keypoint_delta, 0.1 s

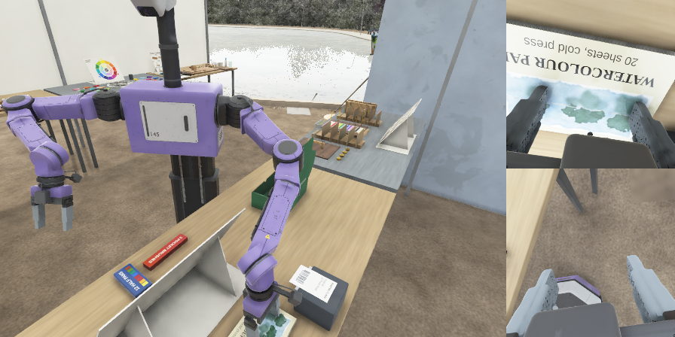R -594 574 655, -3 94 -34, -100 0 7, 76. L 49 707 433, 13 99 -8, 55 0 83, 90. Base. Camera 1514, 1 48 88, 100 -3 0

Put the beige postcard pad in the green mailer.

R501500498499500501499500501 L481507516499500506492500500 B500500500
